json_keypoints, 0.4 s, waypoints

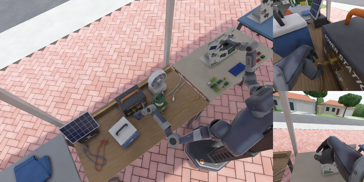R 580 -366 369, 43 40 -81, 87 -43 25, 0, tips 15 35 125, 16 58 125, 6 43 74, -10 40 66, -22 39 60. L 617 551 76, 47 -4 -88, 0 -100 5, 11, tips 18 -28 106, 17 -66 108, 6 -43 74, -10 -40 66, -21 -39 59. Base. Camera 92 682 1426, 47 -17 -87, -53 -84 -13
{"right": {"points": [528.3, -414.0, 465.6, 571.5, -361.1, 366.4, 589.3, -370.0, 371.5], "thumb": [15.0, 35.2, 124.8], "index": [15.8, 58.0, 125.5], "middle": [6.4, 43.5, 74.3], "ring": [-9.8, 40.0, 66.1], "little": [-21.6, 39.3, 59.7]}, "left": {"points": [560.4, 556.0, 181.5, 616.9, 535.7, 76.5, 616.8, 567.0, 75.0], "thumb": [17.7, -28.3, 106.3], "index": [17.3, -65.9, 108.1], "middle": [6.3, -43.3, 73.6], "ring": [-9.7, -40.3, 65.9], "little": [-21.3, -39.3, 59.3]}, "base": [0.0, 0.0, 0.000]}

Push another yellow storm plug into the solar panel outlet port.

{"right": {"points": [528.5, -413.8, 465.6, 571.6, -360.8, 366.4, 589.5, -369.8, 371.5], "thumb": [14.9, 35.5, 124.7], "index": [15.7, 58.0, 125.3], "ring": [-9.8, 40.2, 66.0], "little": [-21.5, 39.2, 59.7]}, "left": {"points": [555.0, 548.0, 183.4, 611.1, 527.0, 78.3, 611.3, 557.0, 76.7], "thumb": [17.7, -29.3, 106.3], "index": [17.3, -65.2, 108.1], "middle": [6.3, -43.4, 73.9], "ring": [-9.7, -40.4, 66.0], "little": [-20.7, -39.5, 59.4]}, "base": [0.0, -0.1, 0.000]}
